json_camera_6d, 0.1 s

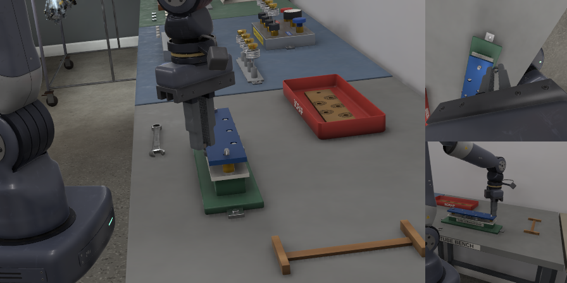R -15 -4 1041, 10 94 33, -74 29 -61, 12. Base. Camera 454, -9 -94 -34
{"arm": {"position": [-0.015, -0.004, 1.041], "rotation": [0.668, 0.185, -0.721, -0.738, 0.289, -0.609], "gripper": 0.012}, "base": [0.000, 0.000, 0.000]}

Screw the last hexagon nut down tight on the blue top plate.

{"arm": {"position": [0.014, -0.007, 1.061], "rotation": [0.850, 0.095, -0.518, -0.518, 0.331, -0.789], "gripper": 0.000}, "base": [0.000, 0.000, 0.000]}
